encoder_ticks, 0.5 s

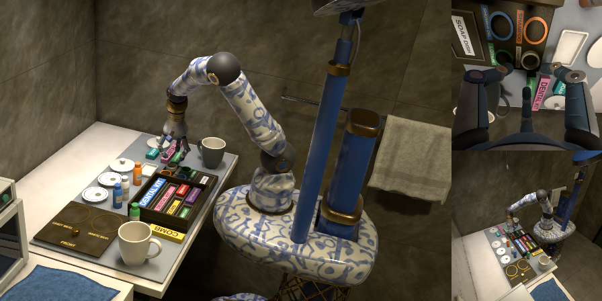R joints -29 33 -57 115 32 49 -22, 447 -130 917, -1 -6 -100, 92 -40 2, 52, tips 0 -34 146, 29 17 146, -29 17 147. Torso joints 516. Base. Camera -69 1313 1798, 19 -85 -48, -95 -28 11
1718,2423,1400,3359,2417,2605,1797,52,0,-34,146,29,17,146,-29,17,147,516,0,0,2048

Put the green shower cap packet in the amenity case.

1901,2526,1412,3261,2528,2673,1930,52,0,-34,147,30,17,147,-29,17,146,516,0,0,2048
